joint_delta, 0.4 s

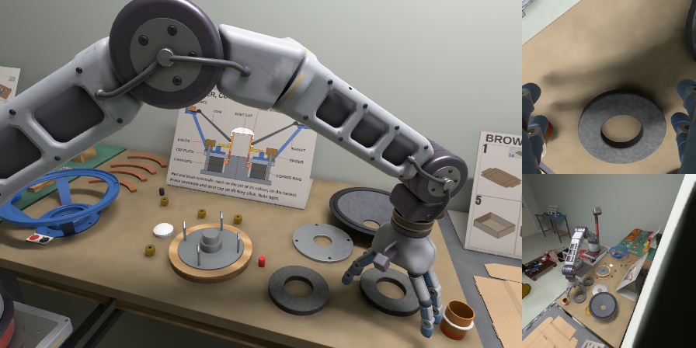R joints 67 51 68 0 60 -126, 588 -644 41, 0 0 -100, 50 86 0, 126, tips 18 -74 147, 18 74 147, -18 74 147, -18 -74 147. Torso joints 330. Base. Camera 108 -517 488, 87 21 -45, 26 -96 5

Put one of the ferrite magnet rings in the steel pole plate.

R482505437500557518500i500500500m500500500r500500500
